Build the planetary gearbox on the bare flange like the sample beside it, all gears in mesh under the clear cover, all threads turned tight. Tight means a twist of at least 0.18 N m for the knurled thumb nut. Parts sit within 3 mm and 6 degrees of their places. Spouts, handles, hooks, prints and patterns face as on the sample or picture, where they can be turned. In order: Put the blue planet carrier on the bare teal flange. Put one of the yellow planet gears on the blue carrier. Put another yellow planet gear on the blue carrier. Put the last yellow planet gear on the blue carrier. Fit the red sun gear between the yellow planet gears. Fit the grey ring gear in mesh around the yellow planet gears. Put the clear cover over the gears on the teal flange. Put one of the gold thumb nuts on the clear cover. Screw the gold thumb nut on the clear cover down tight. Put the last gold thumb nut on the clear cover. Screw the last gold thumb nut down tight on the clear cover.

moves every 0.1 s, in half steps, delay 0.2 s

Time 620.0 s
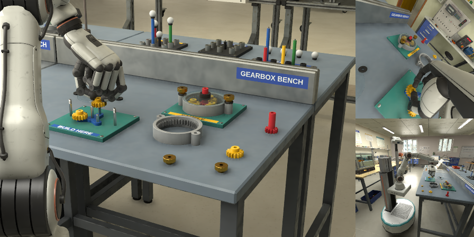C521 R446622584487599496595511472002t525550655i529582657m509564589r486561580l469559573e429537488

R501508498
R501508498
R501508498
R501508498
R501508498
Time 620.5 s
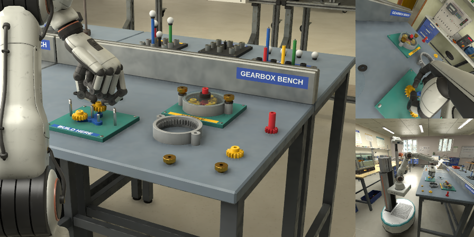C521 R446625584487599496595511472001t526550655i529582656m510564589r485561580l469559572e429537489

R501508498
R501508498
R500508500
R500508500
hold
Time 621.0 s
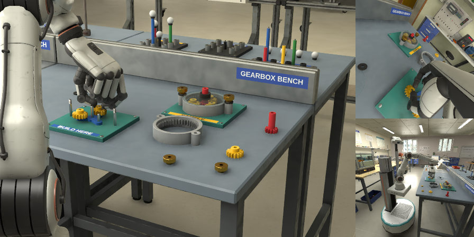C521 R446627584487599496595511472002t526550655i529581656m510564589r485561580l469559572e429538489

R501498498t505519490i500484492
hold
hold
hold
hold
